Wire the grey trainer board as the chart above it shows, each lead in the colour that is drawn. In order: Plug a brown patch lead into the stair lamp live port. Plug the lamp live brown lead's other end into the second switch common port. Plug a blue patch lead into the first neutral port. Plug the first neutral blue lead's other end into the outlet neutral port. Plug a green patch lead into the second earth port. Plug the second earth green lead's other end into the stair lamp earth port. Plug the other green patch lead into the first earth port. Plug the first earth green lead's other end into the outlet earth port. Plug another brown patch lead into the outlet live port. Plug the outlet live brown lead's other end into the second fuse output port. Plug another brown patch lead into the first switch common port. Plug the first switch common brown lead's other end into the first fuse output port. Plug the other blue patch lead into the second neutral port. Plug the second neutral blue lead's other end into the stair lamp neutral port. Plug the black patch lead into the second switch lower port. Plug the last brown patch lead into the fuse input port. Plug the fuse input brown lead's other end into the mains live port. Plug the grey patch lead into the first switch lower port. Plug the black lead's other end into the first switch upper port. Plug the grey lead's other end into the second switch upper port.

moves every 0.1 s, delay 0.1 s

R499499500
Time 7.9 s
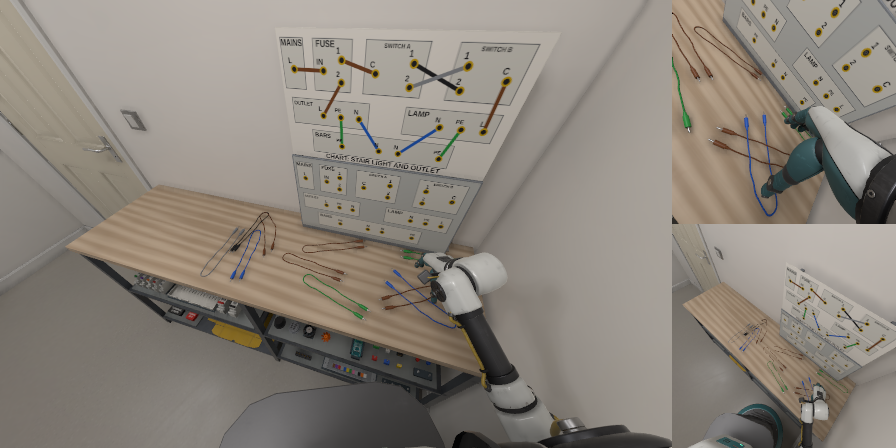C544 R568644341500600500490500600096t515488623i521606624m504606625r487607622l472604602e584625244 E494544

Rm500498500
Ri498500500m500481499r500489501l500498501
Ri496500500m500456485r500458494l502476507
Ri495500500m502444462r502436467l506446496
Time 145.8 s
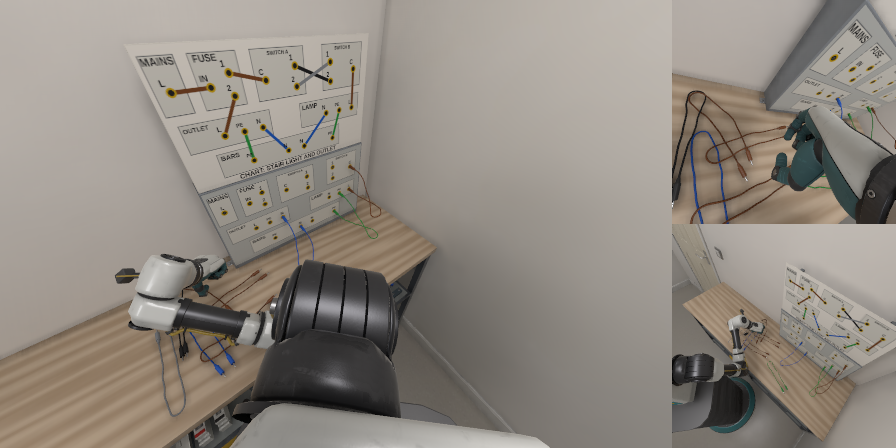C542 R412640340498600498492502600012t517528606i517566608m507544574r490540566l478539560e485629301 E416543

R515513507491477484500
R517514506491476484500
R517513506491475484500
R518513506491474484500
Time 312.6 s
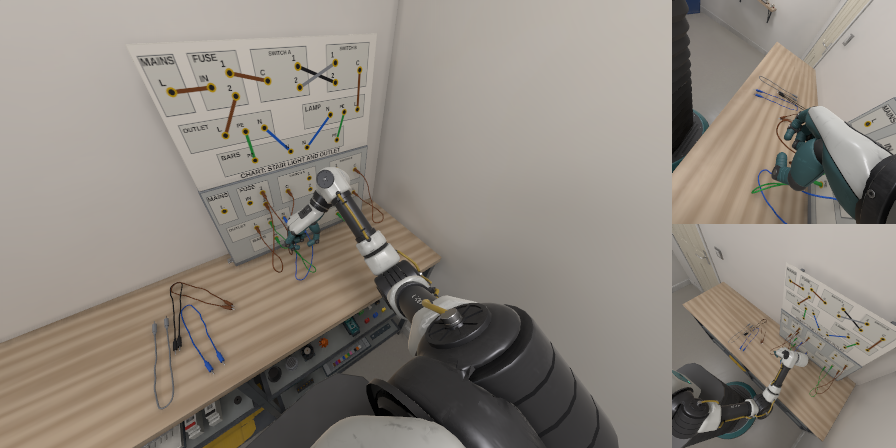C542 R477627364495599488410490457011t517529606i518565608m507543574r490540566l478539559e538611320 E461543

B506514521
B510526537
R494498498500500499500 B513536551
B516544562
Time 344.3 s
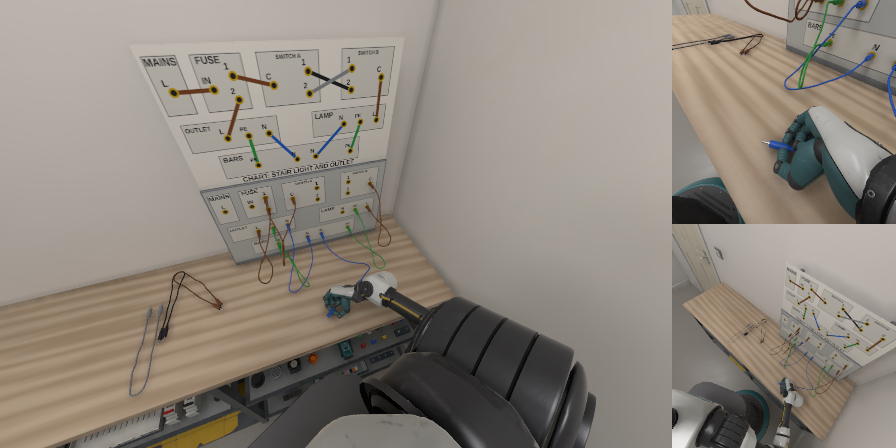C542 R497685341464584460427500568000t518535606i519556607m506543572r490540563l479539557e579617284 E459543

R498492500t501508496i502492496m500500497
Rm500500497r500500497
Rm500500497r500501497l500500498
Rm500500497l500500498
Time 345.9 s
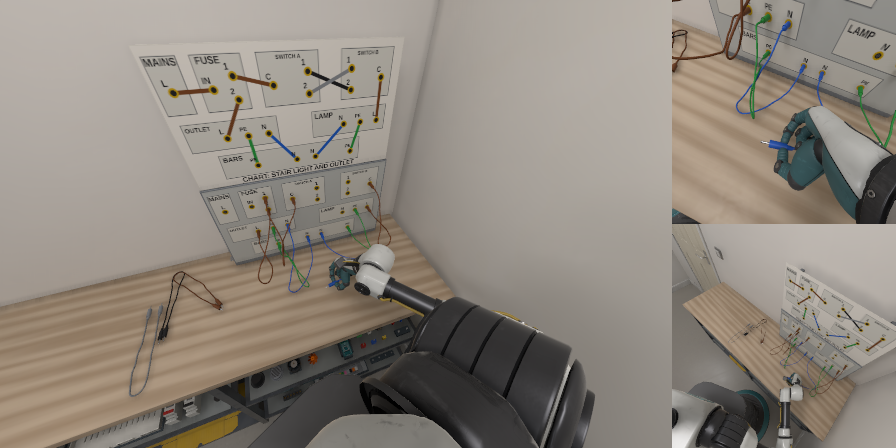C542 R501662357466591477467512594000t518536606i521556608m506545563r489543556l478542551e583612288 E459543

R508472523505529496500t503517489i502484488
R509476525505529497500t503518488i503483488
R509480527506529499500t503518489
R508485530505528500500
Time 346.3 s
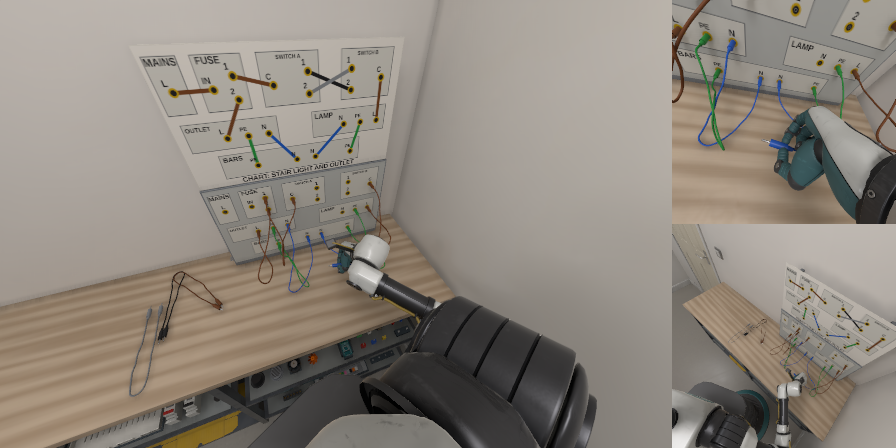C542 R504652367466594495504507600000t518536606i519556608m506545563r489543556l478542551e578616289 E459543

R507491532505528501500
R505495535504529502500
R503499536504529502500
R502501537503529503500
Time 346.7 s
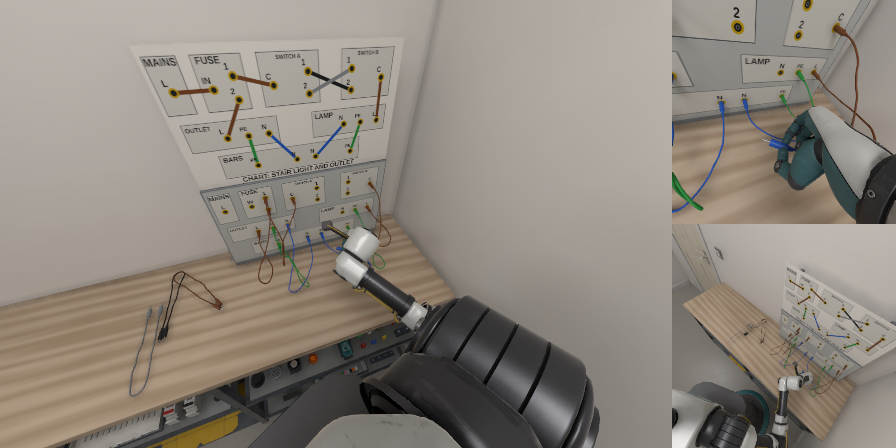C542 R508647380466593514540501592000t518536606i519556608m506545563r489543556l478542551e566623291 E459543

R502503536503528503500
R504502536503529503500
R506501536503529503500
R507499536503529502500
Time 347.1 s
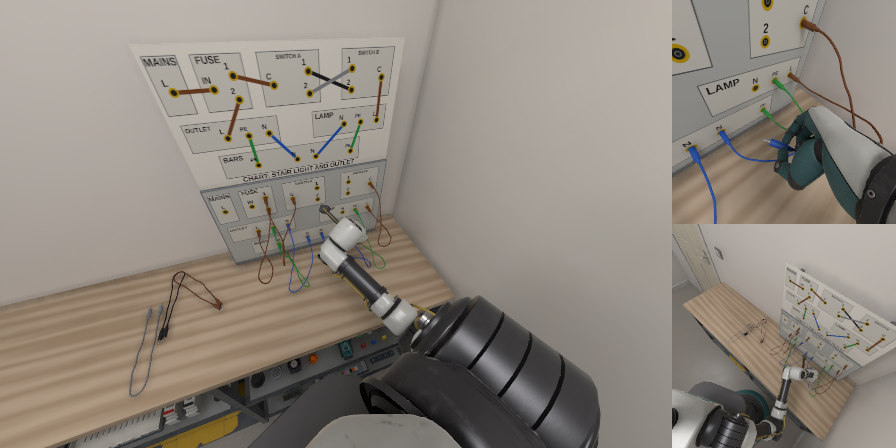C542 R509648394470591529571501570000t518536606i519556608m506545563r489543556l478542551e548626297 E459543

R507498535504528502500t502515491i503485490
R504498533504525501500t502517490i503484489
R501498531504520501500i504483488
R497497527502513500500t502517489
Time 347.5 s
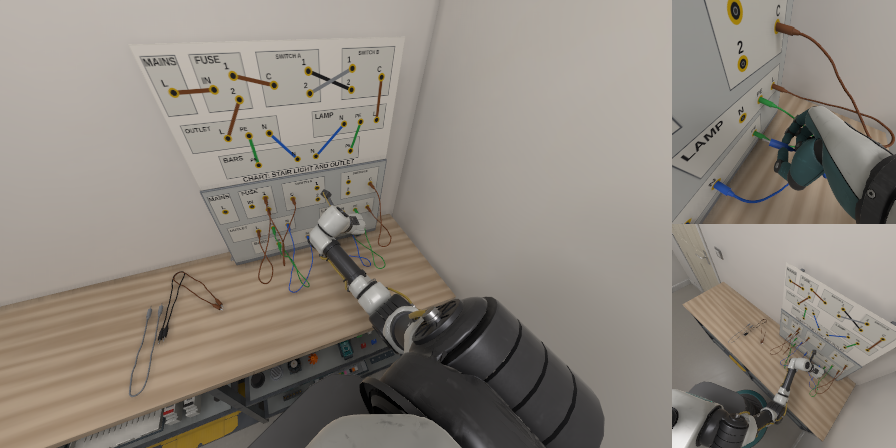C542 R513649409481589542591501540000t518536606i519556608m506545563r489543556l478542551e533623307 E459543

R496497521501507500500t502515491i503485490
R496498512501503500500t502514492i503487491m500500499
R498498505t501509495i502491494r500501499
Rt501507496i502492496
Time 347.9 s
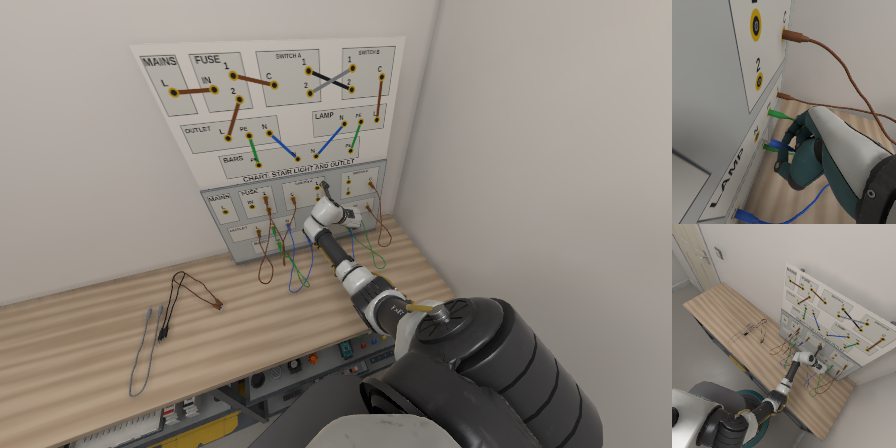C542 R512648418486588546596500529000t518536606i519556608m506545563r489543556l478542551e524617314 E459543

hold
hold
hold
hold
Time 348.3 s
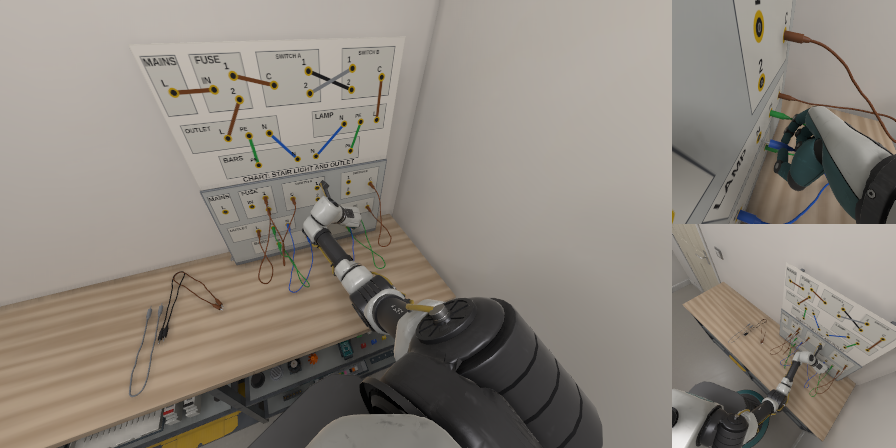C542 R511648418486587547596500529000t518535606i520556608m506545562r490544555l478542551e524617314 E459543

R501498498
hold
R501498497
hold
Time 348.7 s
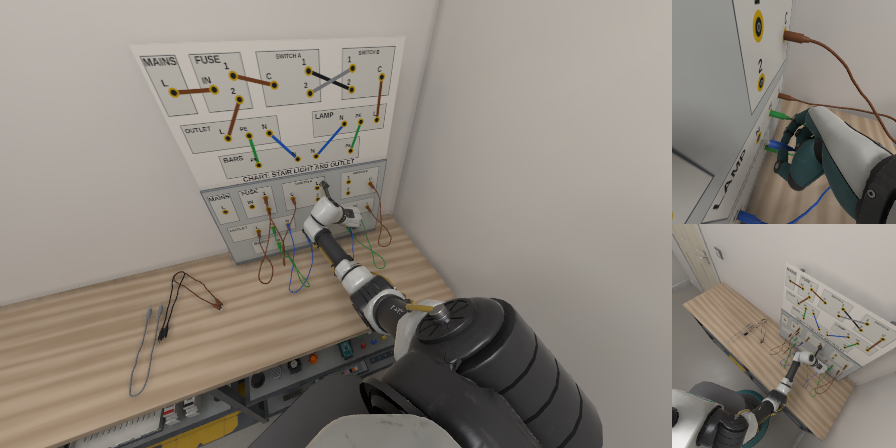C542 R512648418486587547596500529000t518535606i520556608m506545562r490544555l478542551e524617314 E459543

R500498498
hold
hold
R500498499500501500500
R500498499501504500500
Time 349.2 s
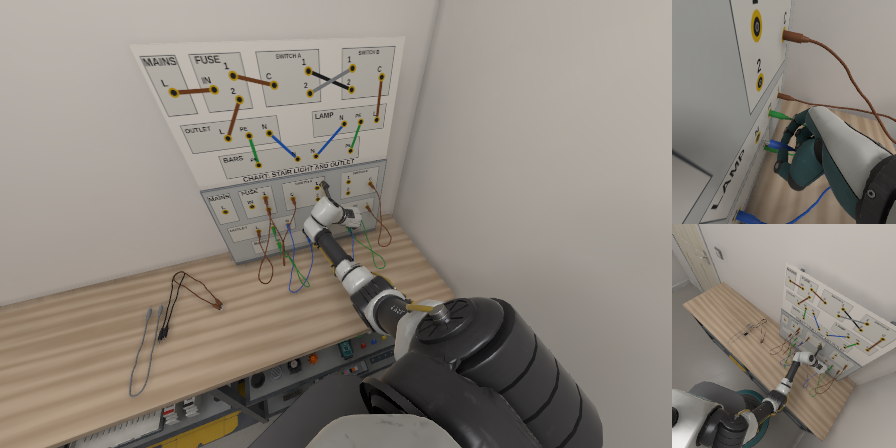C542 R512648418486587547596500529000t518535606i520556608m506545562r490544555l478542551e524617314 E459543

R500499500502507500500
R499499501502506500500
R499498502
R498498503
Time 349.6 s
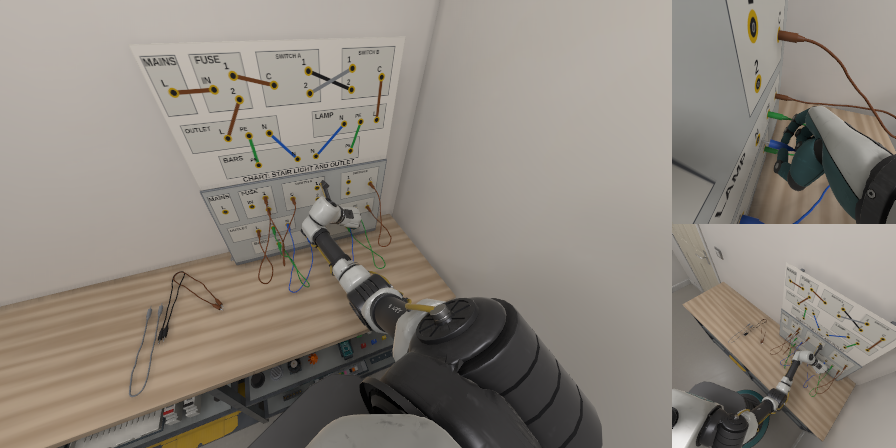C542 R512649419489587549597500522000t518535606i520556608m506545562r490544555l478542551e522616315 E459543

R498497503
R498496503
R499494502
R499493502
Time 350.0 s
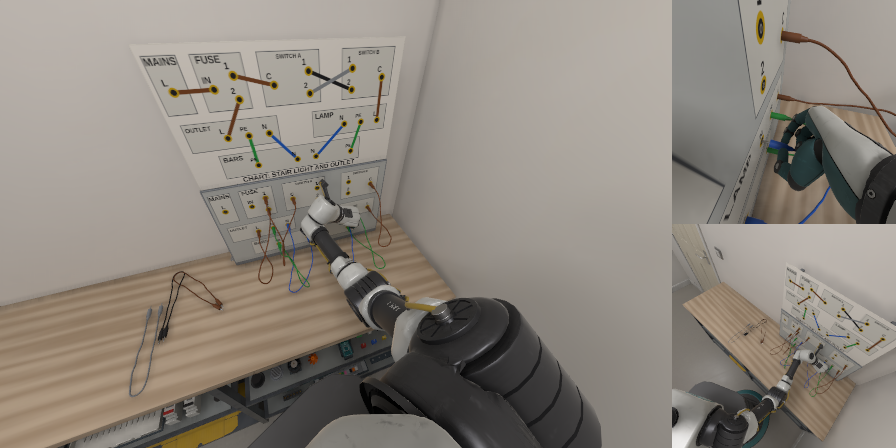C542 R511648420489587549598500522000t518535606i520556608m506545562r490544555l478542551e521615316 E459543

R499494502t502510495i501490494m500500501r500500501
R498496503t503512494i501488493
Rt503514492i501487491
Rt504516491i501485489
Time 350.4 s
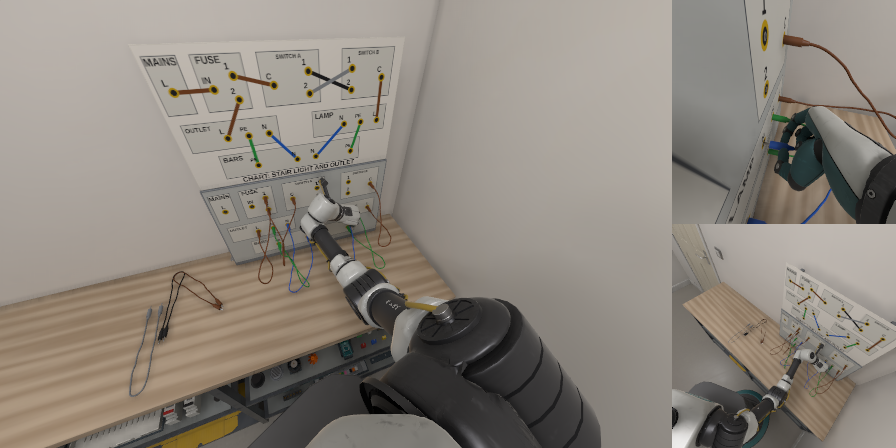C542 R511648421489587549598500522000t517535606i521556608m506545563r490544556l478542551e520614317 E459543

Rt504517490i502483488
Rt504518489i503483488
hold
hold
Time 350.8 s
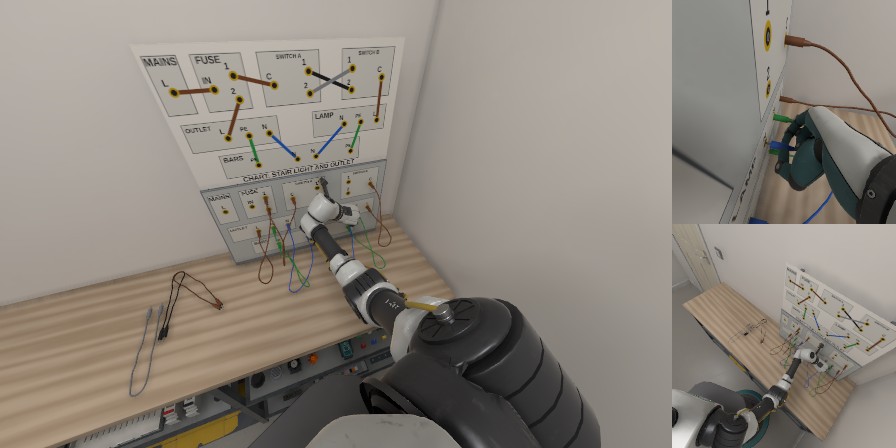C542 R511647421489587549598500522000t516536606i519556608m506545563r490544556l478542551e520614317 E459543

Rt505522486i504480485
R498497502t506523485i505479484
R497497503t506524484i505478483
R496497504
R496498504
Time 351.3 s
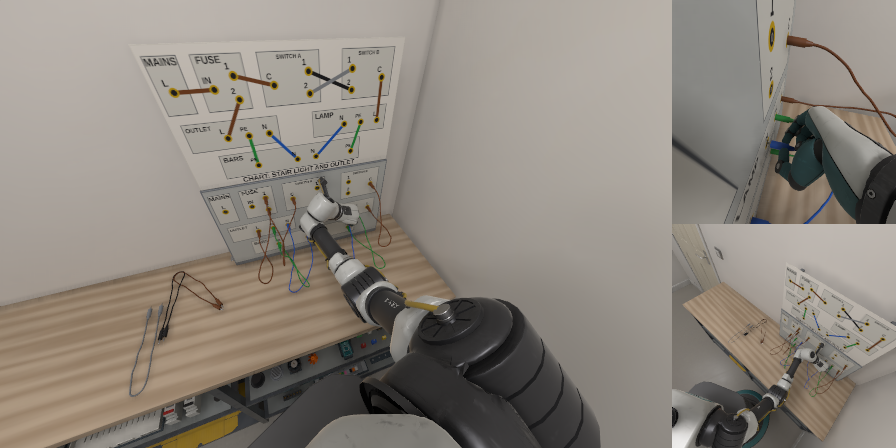C542 R510648422489587549598500522000t516536606i519556608m506545563r490544556l478542551e519613318 E459543

R496497505
R496497506
R496497506
R496497507
